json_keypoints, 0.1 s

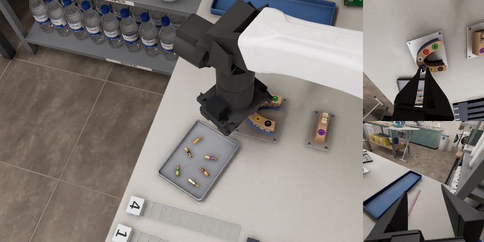R 282 -325 123, 93 28 -25, 35 -88 32, 75. L 385 57 48, 0 0 -100, -77 64 0, 12. Camera 390 449 747, 15 -44 -88, -99 -14 -9
{"right": {"points": [170.7, -358.7, 153.2, 265.0, -283.0, 108.1, 298.6, -366.6, 138.1]}, "left": {"points": [385.1, 56.3, 167.8, 372.4, 67.0, 47.8, 397.3, 46.3, 47.7]}}

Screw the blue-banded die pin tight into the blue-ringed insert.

{"right": {"points": [170.6, -358.6, 153.1, 264.9, -282.9, 108.0, 298.6, -366.5, 138.0]}, "left": {"points": [385.9, 56.5, 167.6, 375.0, 59.6, 47.6, 395.7, 53.2, 47.6]}}
